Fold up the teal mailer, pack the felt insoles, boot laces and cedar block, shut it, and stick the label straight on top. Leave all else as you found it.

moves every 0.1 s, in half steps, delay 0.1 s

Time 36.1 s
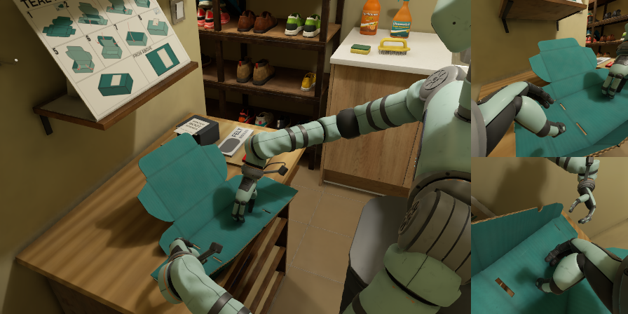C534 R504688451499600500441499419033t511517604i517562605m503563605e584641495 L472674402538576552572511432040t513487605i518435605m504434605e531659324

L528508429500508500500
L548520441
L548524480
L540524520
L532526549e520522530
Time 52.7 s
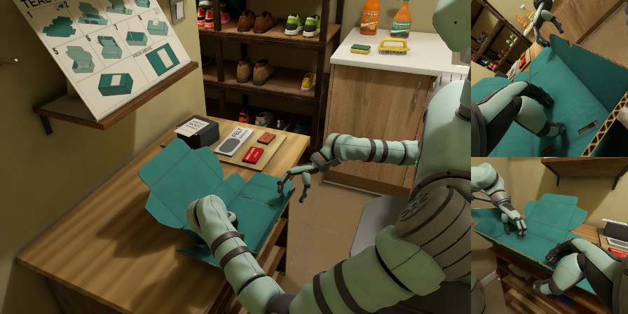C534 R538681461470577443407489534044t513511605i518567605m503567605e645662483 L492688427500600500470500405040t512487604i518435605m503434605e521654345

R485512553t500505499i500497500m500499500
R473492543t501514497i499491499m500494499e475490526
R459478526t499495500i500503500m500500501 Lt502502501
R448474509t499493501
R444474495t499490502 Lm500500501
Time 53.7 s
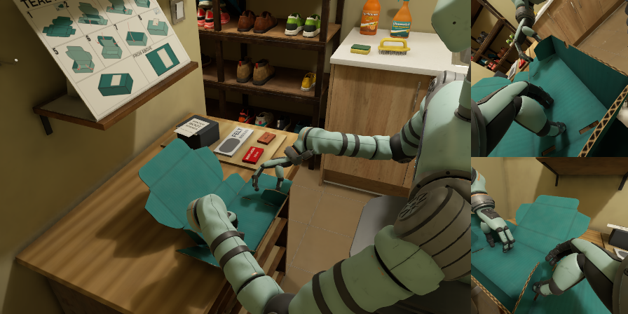C534 R518678463471577443406489533043t512510604i518565605m503565605e624662488 L492688427500600500470500405040t513487605i518433605m504435605e520654345

R500512453
R507514461t502502500
R509510473t502502500 Lt500501500
R505502488 Li500499501m500499501
R498494522
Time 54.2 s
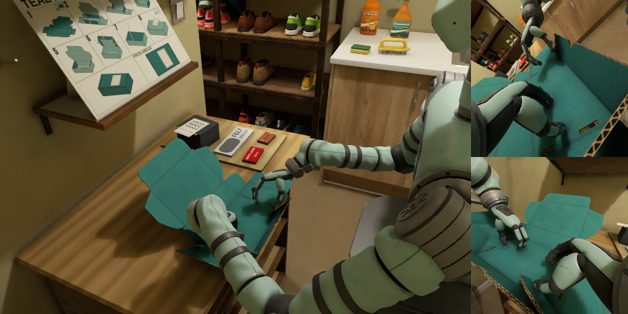C534 R519681454471577443406489533039t513513604i518565605m503565605e625665482 L492688427500600500470500405041t513487604i518433605m504435605e520654345

R488482567
R481476598499500498500t499500500e487460561 Li499500500
R477476609497500495500e480456562 Lm500499500
R476482609494500488500e470450560
R475492608491500478500t499499500 Li500501500
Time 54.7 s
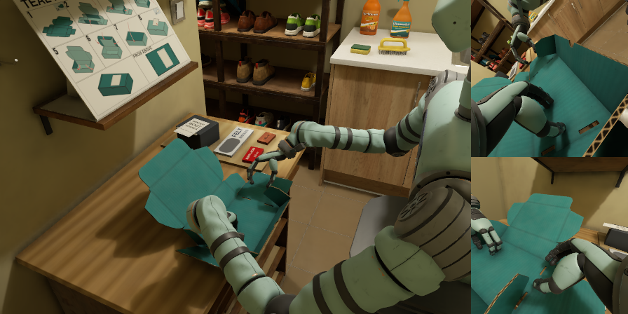C534 R515677476473577442406492533039t514514604i518565605m503565605e622658494 L492688427500600501470501405041t513487604i517433606m503435605e521654345

R468500607487500471500
R460506602485502467500
R449514576486502469500
R435524536488502472500 Lm500498500
R437526487492502480500 Li500501500m499498501
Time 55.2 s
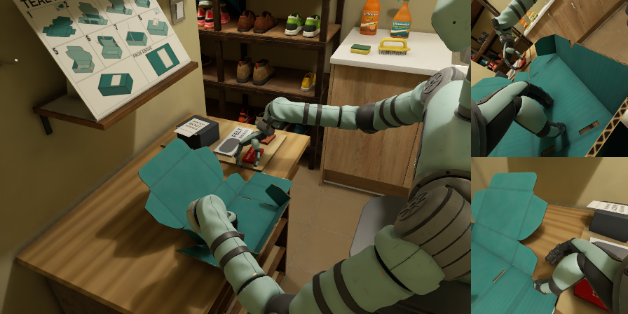C534 R505679502493572431408522532040t513513604i518565605m503565605e603643504 L492688427500600501470500405041t513488604i517434605m504435605e521654345

R453522443497500490500
R488510430503500501500 Lt500500501
R532490440507502510500 Li500502500m500498501
R555478454510502520500 Lt499500501
R551476455515500533500
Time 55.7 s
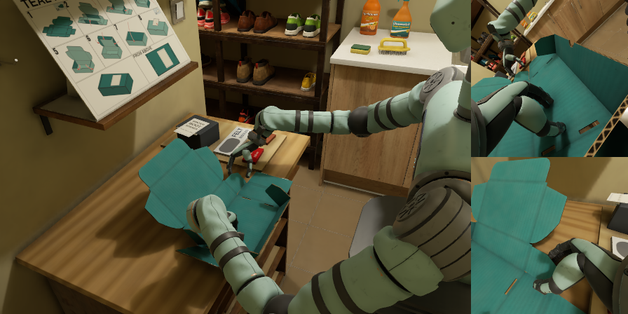C534 R502681489494572431408523533040t513513604i518566605m503565605e597643501 L492688427500600500470500405041t513487605i518434605m503434605e521654345

R535480450518498538500
R519484441518498540500e559550467
R505490436515498533500 Li501501500
R491498439i501498501 Lt500500499
R480506448
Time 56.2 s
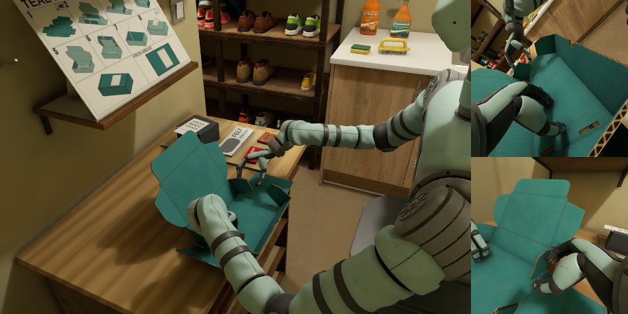C534 R507677475471577443406489533040t513513604i517566605m503565605e615655496 L492688427499600500470500405040t513487605i518434605m503434605e520654345

R469512458500500500500
R466516468 Lt499500500
R469518480 Li500501500
R478512489
R490504494i500501499m500501500
